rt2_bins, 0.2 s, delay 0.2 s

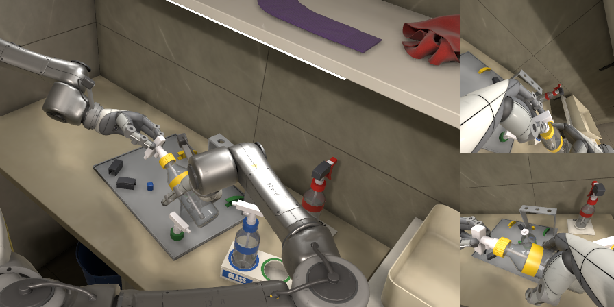R 510 13 203, -36 54 -76, 92 6 -39, 60, tips 12 13 134, 25 89 135, 6 89 135, -11 90 132. L 526 134 272, 13 -98 -15, -92 -18 35, 10, tips 16 -35 134, 27 -61 135, 7 -61 135, -12 -47 60. Base. Camera 29 -606 976, 55 55 -63, 76 -65 10

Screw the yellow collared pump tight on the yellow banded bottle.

0 128 128 128 128 128 128 107 128 128 128 128 128 128 128 128 128 128 128 128 127 128 128 133 199 155 255 128 128 128 128 128 128 128 128 128 128 128 128 128 128 128
